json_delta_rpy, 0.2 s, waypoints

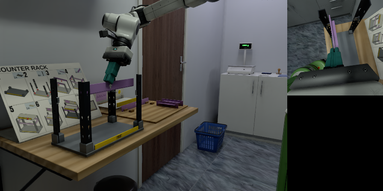R 460 435 224, -10 52 -85, 98 18 0, 2. Base. Camera -191 927 318, 69 -70 -18, -71 -70 0

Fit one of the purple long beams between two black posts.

{"arm": {"position": {"x": -4.1, "y": -0.6, "z": 0.1}, "grip": 0.00}, "base": {"forward": -0.1, "left": -0.1, "turn_left": 0.0}}
